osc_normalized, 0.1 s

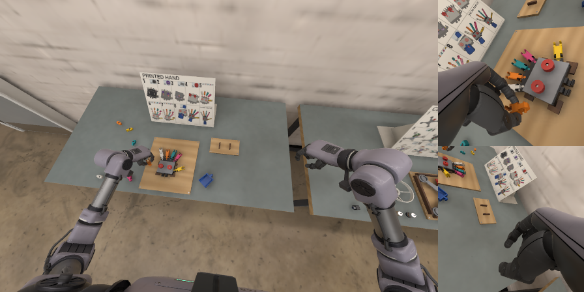R 420 -302 299, 0 0 -100, 71 70 0, 13, tips 15 27 124, 22 66 125, 5 44 74, -11 40 66, -27 38 59. L 405 412 83, -11 11 -99, -83 53 15, 4, tips 15 -33 124, 22 -60 125, 5 -45 63, -12 -43 56, -28 -40 51. Base. Camera 218 6 843, 39 4 -92, 11 -99 0

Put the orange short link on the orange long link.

[0.000, 0.000, 0.000, 0.000, 0.000, 0.000, 0.72, 0.000, 0.000, 0.000, 0.000, 0.000, 0.000, 0.000, 0.000, 0.000, 0.000, 0.000, 0.000, 0.000, 0.000, 0.000, 0.026, -0.012, -0.003, 0.006, 0.008, -0.035, 1.00, 0.000, 0.000, 0.000, 0.000, 0.000, 0.000, 0.000, 0.000, 0.000, 0.000, 0.000, 0.000, 0.000, 0.000, 0.000, 0.000, 0.000, 0.000]
